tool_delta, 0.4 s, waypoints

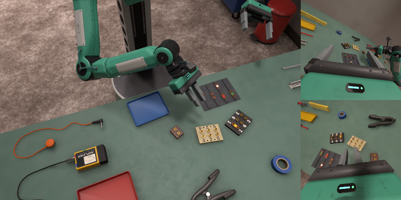R 149 669 388, 56 66 -51, -67 -1 -74, 19. L 389 595 647, -12 20 -97, -92 -40 3, 110. Camera 1646, -3 86 51, 100 4 0

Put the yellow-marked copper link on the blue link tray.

R523438629496481505500 L500500500500500500500
